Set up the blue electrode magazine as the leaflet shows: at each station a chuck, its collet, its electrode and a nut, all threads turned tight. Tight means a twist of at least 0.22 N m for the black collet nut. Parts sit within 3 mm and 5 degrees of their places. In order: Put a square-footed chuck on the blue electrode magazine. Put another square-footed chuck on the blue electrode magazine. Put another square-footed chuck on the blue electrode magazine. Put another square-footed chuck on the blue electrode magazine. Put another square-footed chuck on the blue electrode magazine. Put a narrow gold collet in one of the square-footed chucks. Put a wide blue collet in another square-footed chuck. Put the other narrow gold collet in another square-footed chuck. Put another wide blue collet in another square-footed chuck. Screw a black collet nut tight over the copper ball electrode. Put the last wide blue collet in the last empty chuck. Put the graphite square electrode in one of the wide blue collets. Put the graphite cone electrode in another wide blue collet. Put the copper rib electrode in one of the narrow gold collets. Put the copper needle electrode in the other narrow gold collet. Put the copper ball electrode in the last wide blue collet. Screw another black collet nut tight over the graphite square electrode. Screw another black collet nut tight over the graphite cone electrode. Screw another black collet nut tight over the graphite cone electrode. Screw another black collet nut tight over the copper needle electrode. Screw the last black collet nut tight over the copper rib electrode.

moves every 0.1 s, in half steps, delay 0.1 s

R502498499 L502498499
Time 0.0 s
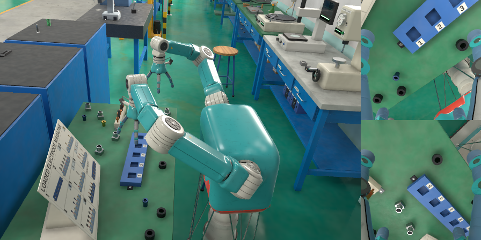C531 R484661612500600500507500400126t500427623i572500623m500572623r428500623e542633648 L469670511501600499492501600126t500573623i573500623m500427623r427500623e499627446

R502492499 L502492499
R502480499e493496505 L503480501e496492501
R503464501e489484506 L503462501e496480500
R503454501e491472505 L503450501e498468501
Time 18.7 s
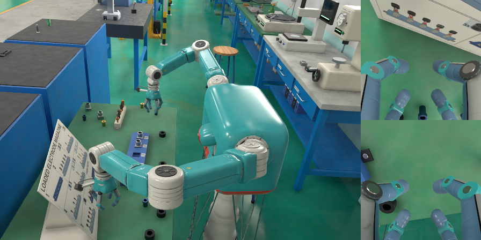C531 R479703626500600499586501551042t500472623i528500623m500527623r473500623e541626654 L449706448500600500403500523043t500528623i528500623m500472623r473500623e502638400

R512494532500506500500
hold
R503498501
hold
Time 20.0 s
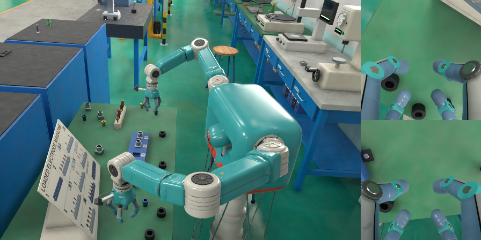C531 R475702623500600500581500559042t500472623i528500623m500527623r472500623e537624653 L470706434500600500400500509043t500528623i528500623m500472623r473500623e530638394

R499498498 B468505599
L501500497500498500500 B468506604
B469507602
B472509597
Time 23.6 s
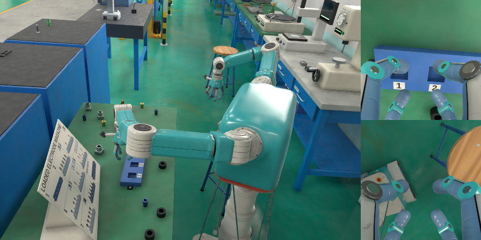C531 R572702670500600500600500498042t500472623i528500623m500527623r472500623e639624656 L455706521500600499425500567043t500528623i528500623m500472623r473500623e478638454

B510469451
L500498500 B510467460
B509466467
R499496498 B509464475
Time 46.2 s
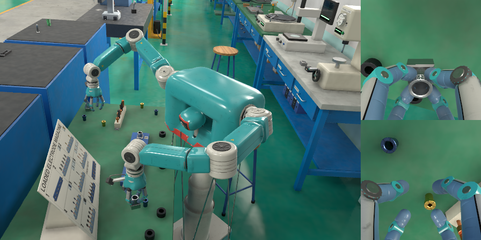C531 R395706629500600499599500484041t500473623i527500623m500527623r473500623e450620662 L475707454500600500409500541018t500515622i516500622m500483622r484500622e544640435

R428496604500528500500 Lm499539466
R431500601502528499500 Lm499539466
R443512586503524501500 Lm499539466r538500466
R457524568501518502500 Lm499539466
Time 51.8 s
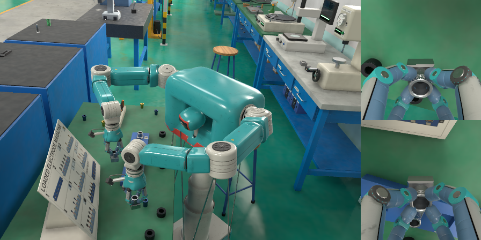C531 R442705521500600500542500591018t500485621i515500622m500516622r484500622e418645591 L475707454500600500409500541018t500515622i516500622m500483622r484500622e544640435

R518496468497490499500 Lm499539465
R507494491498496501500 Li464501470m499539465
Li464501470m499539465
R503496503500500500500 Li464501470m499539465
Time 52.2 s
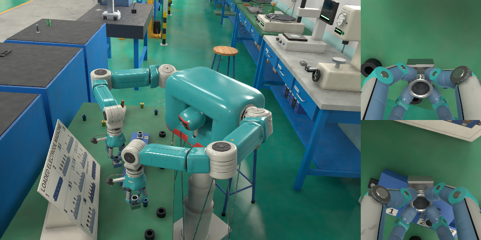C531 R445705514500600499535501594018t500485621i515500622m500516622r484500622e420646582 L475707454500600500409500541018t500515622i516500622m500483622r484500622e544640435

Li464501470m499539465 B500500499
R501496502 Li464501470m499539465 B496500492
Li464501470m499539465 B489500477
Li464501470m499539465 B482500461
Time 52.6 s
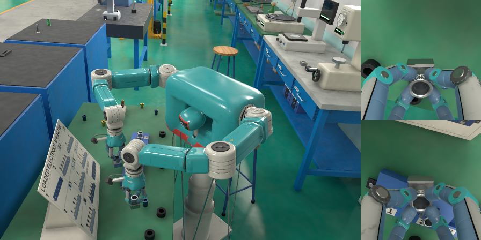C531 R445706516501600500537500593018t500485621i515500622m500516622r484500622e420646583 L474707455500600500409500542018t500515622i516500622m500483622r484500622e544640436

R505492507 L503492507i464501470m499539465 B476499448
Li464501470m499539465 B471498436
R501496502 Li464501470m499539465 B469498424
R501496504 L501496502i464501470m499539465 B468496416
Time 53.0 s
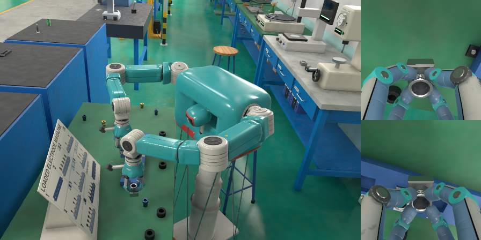C531 R451705536500600500548500588018t500485621i515500622m500516622r484500622e433646603 L471707472500600500415500553018t500515622i516500622m500483622r484500622e538640442

L499496503i464501470m499539465 B468495413
R501496502 Li464501470m499539465 B471493414
Li464501470m499539465 B475491422
Li464501470m499539465 B480489434
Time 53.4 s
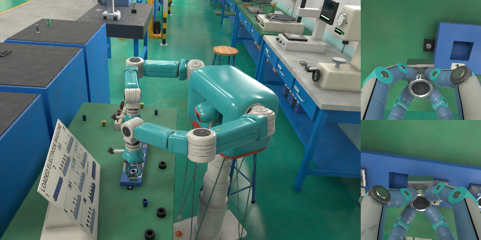C531 R459705559500600499562501578018t500485621i515500622m500516622r484500622e453646629 L468706493500600500425500567018t500515622i516500622m500483622r484500622e529640453

Li464501470m499539465r538501466 B487487449
R499498498 L502496499i464501470m499539465r538501466
L499498498i464501470m499539465r538501466
R500496494 L502498493i464501470m499539465r538501466
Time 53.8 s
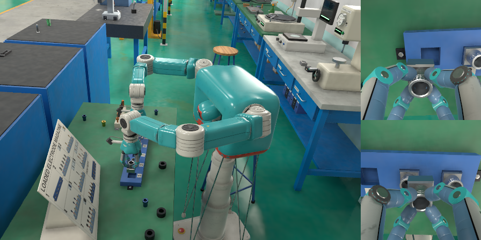C531 R461706571500600499570500571018t500485621i515500622m500516622r484500622e465646643 L464707504500600500433500574018t500515622i516500622m500483622r484500622e520640459

Li464501470m499539465r538501466
R507492502 L506492504i464501470m499539465r538501466
R501496504 Li464501470m499539465r538501466
Li464501470m499539465r538501466
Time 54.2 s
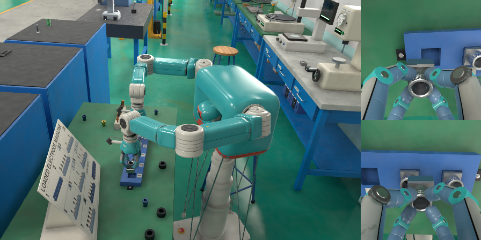C531 R462705571500600499570500571018t500485621i515500622m500516622r484500622e465646643 L464707504500600500433500574018t500515622i516500622m500483622r484500622e519640458

Li464501470m499539465r538501466
L504494500i464501470m499539465r538501466
Li464501470m499539465r538501466
R501494487 L505496492i464501470m499539465r538501466 B500500500
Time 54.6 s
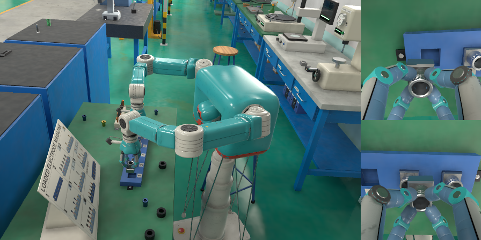C531 R462705571500600499570500571018t500485621i515500622m500516622r484500622e465646643 L464707504500600500433500574018t500515622i516500622m500483622r484500622e519640459

R504490460 L511498472500498500500i464501470m499539465r538501466
R505488428 L517504449i464501470m499539465r538501466
R513488405 L528502434500496500500i464501470m499539465r538501466
R514504407 L531500435i464501470m499539465r538501466
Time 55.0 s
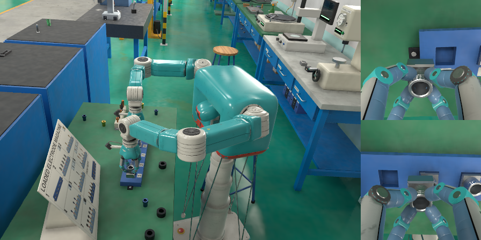C531 R461704559500600500570500572018t500485621i515500622m500516622r484500622e464647634 L466708496500600500432500573018t500515622i516500622m500483622r484500622e522640454

R505534428500502500500 L520502445500496500500i464501470m499539465r538501466
R501544457 L512502463i464501470m499539465r538501466
R503528484 L507496485i464501470m499539465r538501466
R506508498 Li464501470m499539465r538501466
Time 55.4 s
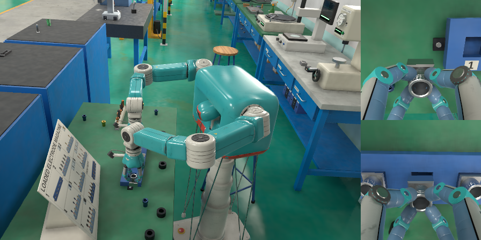C531 R462711546501600500571499571018t500485621i515500622m500516622r484500622e466650618 L469709485500600500430500572018t500515622i516500622m500483622r484500622e529640446

R504500499 L504494500i464501470m499539465r538501466
L502496499i464501470m499539465r538501466
Li464501470m499539465r538501466
Li464501470m499539465r538501466
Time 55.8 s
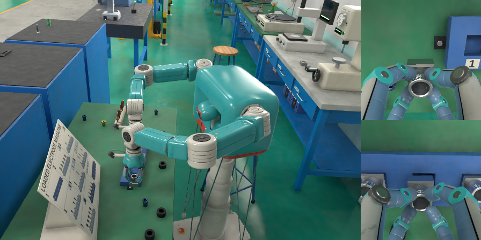C531 R462712546500600500571500571018t500485621i515500622m500516622r484500622e466652618 L470709485500600500430500572018t500515622i516500622m500483622r484500622e529640446

Li464501470m499539465r538501466
Li464501470m499539465r538501466
R503494501 Li464501470m499539465r538501466
Li464501470m499539465r538501466
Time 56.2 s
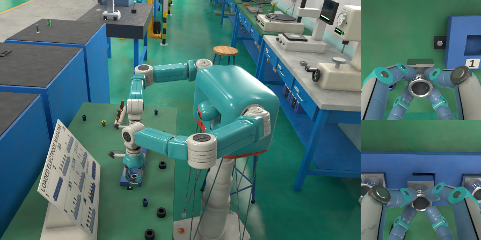C531 R463712546500600500571500571018t500485621i515500622m500516622r484500622e466652618 L470709485500600500430500572018t500515622i516500622m500483622r484500622e529640446

Li464501470m499539465r538501466
Li464501470m499539465r538501466
Li464501470m499539465r538501466
Li464501470m499539465r538501466
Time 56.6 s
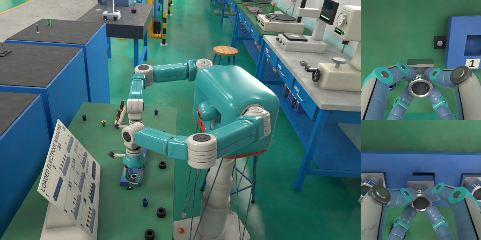C531 R463712546500600500571500571018t500485621i515500622m500516622r484500622e466651618 L470709485500600500430500572018t500515622i516500622m500483622r484500622e529640446

R502498506 Li464501470m499539465r538501466
R501500508502502499500 Li464501470m499539465r538501466
R502504506 Li464501470m499539465r538501466
R503506501501502497500 Li464501470m499539465r538501466
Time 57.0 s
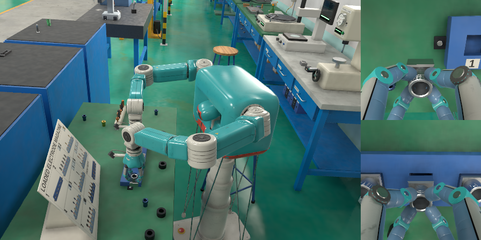C531 R463713547501600500571499570018t500485621i515500622m500516622r484500622e466652618 L470709485500600500430500572018t500515622i516500622m500483622r484500622e529640446

R503506501 Li464501470m499539465r538501466
R503506501 Li464501470m499539465r538501466
R503506501 Li464501470m499539465r538501466
R503508501 Li464501470m499539465r538501466
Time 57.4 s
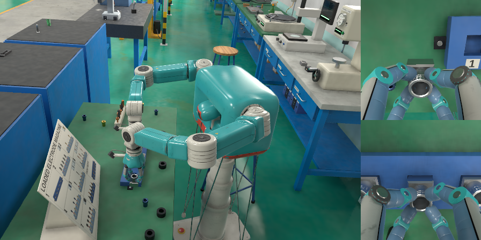C531 R463715547502600501572498570018t500485621i515500622m500516622r484500622e466653618 L470709485500600500430500572018t500515622i516500622m500483622r484500622e529640446

R503508501 Li464501470m499539465r538501466
R503506501 Li464501470m499539465r538501466
R503502501 Li464501470m499539465r538501466
Li464501470m499539465r538501466
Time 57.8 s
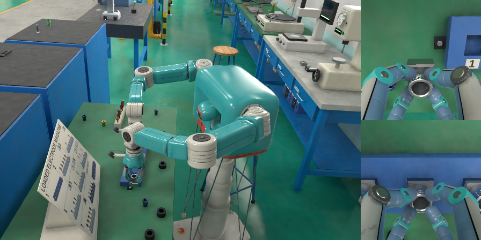C531 R463717547502600501572498570018t500485621i515500622m500516622r484500622e466654618 L470709485500600500430500572018t500515622i516500622m500483622r484500622e529640446

R503498501 Li464501470m499539465r538501466
Li464501470m499539465r538501466
R503500501t500522485i467501475m500467475r533501475 L501494504i464501470m499539465r538501466
Rt500509496i486500493m500485493r515500493 L496494523i464501470m499539465r538501466
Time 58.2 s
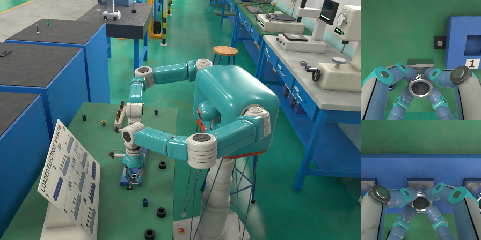C531 R463717547502600501572498570018t500485621i515500622m500516622r484500622e466654618 L470709485500600500430500572018t500515622i516500622m500483622r484500622e529640446

R503498501500502500500t500499500i501500500m500501500r499500500 L489494545i464501470m499539465r538501466
Rt500498500i502500500m500502500r498500500 L480496572i464501470m499539465r538501466
R501498502t500497500i502500500m500503500r497500500 L475498586i464501470m499539465r538501466
R501480502t500497500i503500500m500503500r497500500 L479508579i464501470m499539465r538501466
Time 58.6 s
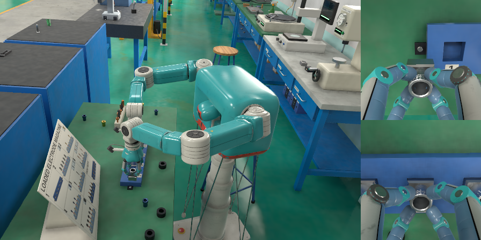C531 R463717547502600501572498569023t500482622i518500622m500519623r481500622e466654618 L467709497500600500431500572018t500515622i516500622m500483622r484500622e524641451

R502460506t500494500i507500500m500507500r494500500 L486518559i464501470m499539465r538501466
R501452536t500494501i506500501r494500501 L493518533i464501470m499539465r538501466
R498456578t500496501i505500501 L498512511i464501470m499539465r538501466
R494472609t500498501m500502501 Li464501470m499539465r538501466
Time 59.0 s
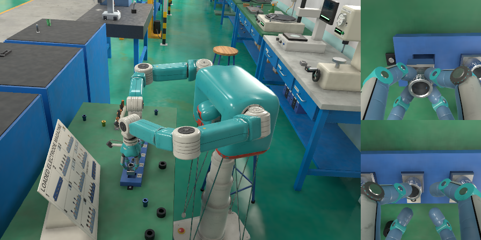C531 R462710552502600501572498569035t500476622i523500623m500524622r476500623e466651621 L463713507500600500430500572018t500515622i516500622m500483622r484500622e518644461

R495488622r499500500 L503498501i464501470m499539465r538501466
R496494625500500500500i501500500 Li464501470m499539465r538501466
R496496625 Li464501470m499539465r538501466
R494496626 Li464501470m499539465r538501466
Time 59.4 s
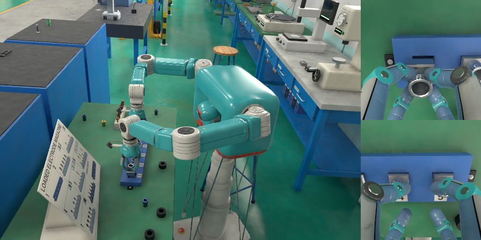C531 R461708578501600500572499569037t500475623i525500623m500526623r474500623e466648647 L463713507500600500430500572018t500515622i516500622m500483622r484500622e518644461

R494496626500500500500 Li464501470m499539465r538501466
R494496626 Li464501470m499539465r538501466
R494496626 Li464501470m499539465r538501466
R494496626501500502500e574460598 Li464501470m499539465r538501466
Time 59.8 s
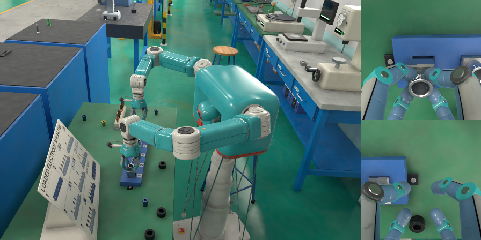C531 R460707606501600500572499569037t500475623i525500623m500525623r474500623e476644672 L463713507500600500430500572018t500515622i516500622m500483622r484500622e518644461

R494496626 Li464501470m499539465r538501466
R494496626500500500500 Li464501470m499539465r538501466
R494496626 Li464501470m499539465r538501466
R494496626 Li464501470m499539465r538501466
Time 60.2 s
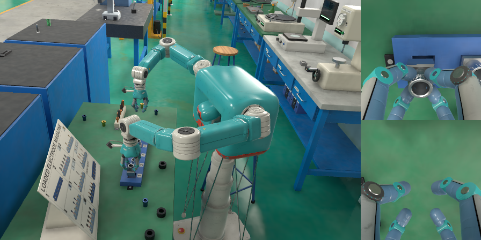C531 R459707634501600500572500569037t500475623i525500623m500525623r474500623e493636691 L463713507500600500430500572018t500515622i516500622m500483622r484500622e518645461

R494496624 Li464501470m499539465r538501466
R494496626499500503500 Li464501470m499539465r538501466
R496500624 Li464501470m499539465r538501466
R496510607 Li464501470m499539465r538501466
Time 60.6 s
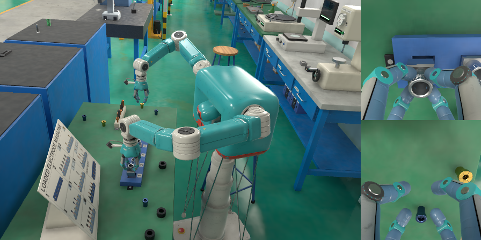C531 R458707661500600499572500569037t500475623i525500623m500525623r474500623e510628701 L463713507500600500430500572018t500515622i516500622m500483622r484500622e518645461

R494522581 Li464501470m499539465r538501466
R498524546 Li464501470m499539465r538501466
R500514517 Li464501470m499539465r538501466
R501504502500498500500 Li464501471m499539465r538501466
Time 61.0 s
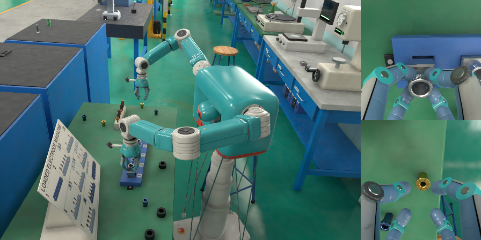C531 R457711676500600499572500569037t500475623i525500623m500525623r474500623e516625702 L463713507500600500430500572018t500515622i516500622m500483622r484500622e518645461

R502500499 Li464501471m499539465r538501466
Li464501470m499539465r538501466
Li464501470m499539465r538501466
Li464501470m499539465r538501466
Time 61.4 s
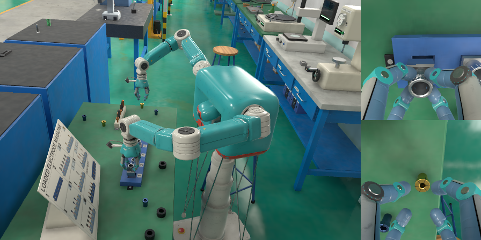C531 R457712676500600499572500570037t500475623i525500623m500525623r474500623e515626702 L463713507500600500430500572018t500515622i516500622m500483622r484500622e518645461

R503502501 L503500503i464501471m499539465r538501466
R503506501 L503504503i464501471m499539465r538501466
R503508501 L504506505i464501470m499539465r538501466
R501508502 L506504504500498500500i464501470m498539465r538501466
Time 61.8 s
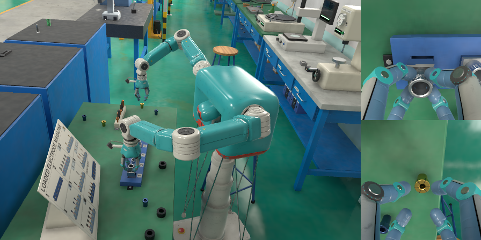C531 R457713676500600499572500570037t500475623i525500623m500525623r474500623e515626702 L464714508500600500431500572018t500515622i516500622m500483622r484500622e518645461

R501508502 L506504504i464501470m498539465r538501466
R503508501 L503506501i464501471m498539465r538501466
R503508501 L503506501i464501471m498539465r538501466
R503508501 L503506501i464501470m498539465r538501466
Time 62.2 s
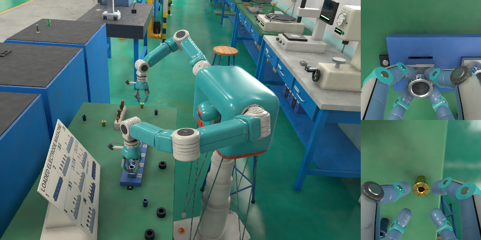C531 R457715676500600499572500570037t500475623i525500623m500525623r474500623e515627702 L464716508500600500430500571018t500515622i516500622m500483622r484500622e517646461

R503508501 L503506501i464501470m498539465r538501466
R503510501 L500506500i464501470m498539465r538501466
R503510501 L500506500i464501471m498539465r538501466
R501508502 L503506501i464501471m498539465r538501466
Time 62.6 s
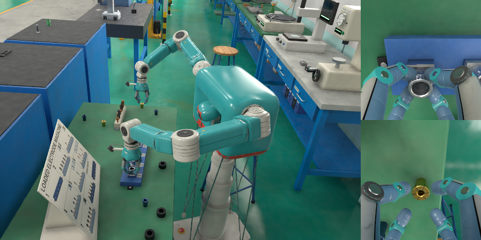C531 R457718676500600499571500570037t500475623i525500623m500525623r474500623e514628702 L464719508500600500430500571018t500515622i516500622m500483622r484500622e517647462

R501508502 L503506501i464501470m498539465r538501466
R503508501 L503506501i464501470m498539465r538501466
R503508501 Li464501470m498539465r538501466
R502508499 Li464501470m498539465r538501466
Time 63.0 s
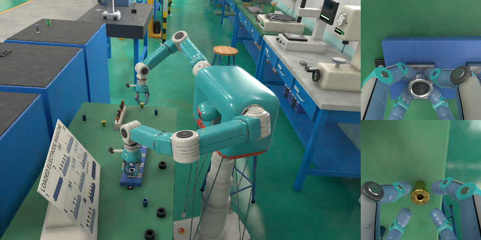C531 R457720676500600499571500570037t500475623i525500623m500525623r474500623e513629702 L464721508500600500430500571018t500515622i516500622m500483622r484500622e517649462

R500508500 Li464501470m499539465r538501466
R500508500 Li464501470m499539465r538501466
R503504501 Li464501470m499539465r538501466
R503500501 Li464501470m499539465r538501466
